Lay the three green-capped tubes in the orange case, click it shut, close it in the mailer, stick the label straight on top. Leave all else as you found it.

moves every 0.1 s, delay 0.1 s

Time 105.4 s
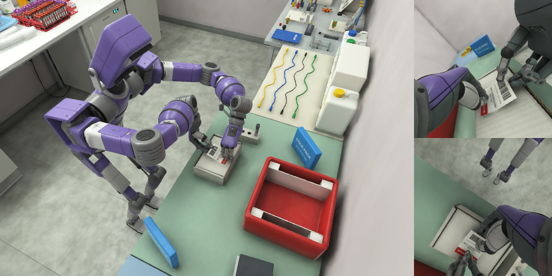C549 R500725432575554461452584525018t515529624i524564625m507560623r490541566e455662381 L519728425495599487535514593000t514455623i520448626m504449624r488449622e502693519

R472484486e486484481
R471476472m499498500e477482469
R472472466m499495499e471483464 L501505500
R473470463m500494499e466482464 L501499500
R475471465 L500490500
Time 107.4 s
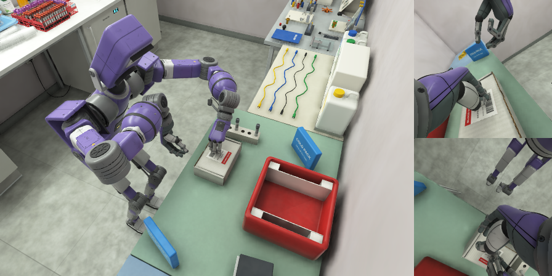C549 R476706411575554461452584526020t515529624i524564625m507564625r490541566e432650358 L507726432495599487535514593000t514454622i522449626m504449624r488449622e499692529

L504509507t503488495i498511495
L501511501
L500511499
L500507500t502494498i499506498m500502499
L500505500t502499500i499504499m500501500
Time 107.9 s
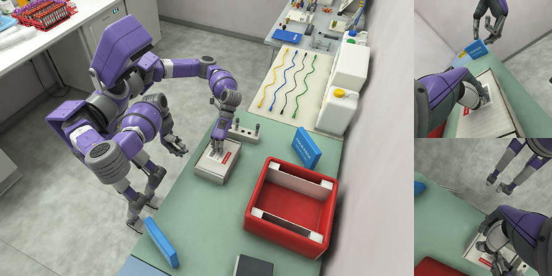C549 R476706411575554462452584526020t515529624i524564625m507564625r490541566e432650358 L509729436495599487535514593000t514454622i522449625m504449624r488449622e498693532

L500498500t502493498i499508497m500502499
L501490499t503487495i498511495m500504498e502493499
L517487492e507492487
L535492483e511496472
L532501484m501504498
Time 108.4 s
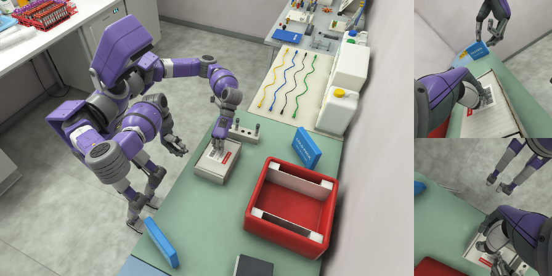C549 R476706412575554461452584525020t515529624i524564625m507564625r490541566e432650358 L511726435495599487535514593000t513453622i521449626m503449625r488449622e499691530

L515508492t504488495
L502511500
L500511501
L500508500t503494498i500508497m500503499
L500505500t503492497i499509497
